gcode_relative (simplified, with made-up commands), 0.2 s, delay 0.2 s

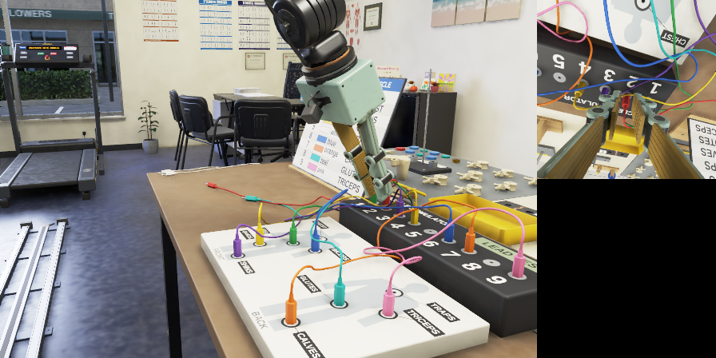R 922 -424 892, 47 8 -88, -17 98 0, 21. Base. Camera 454 -1122 1117, 33 91 -25, 94 -34 0

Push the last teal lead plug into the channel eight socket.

G91 G1 X-16.2 Y9.6 Z22.0 A0.1 B0.4 C-0.1 S20.6
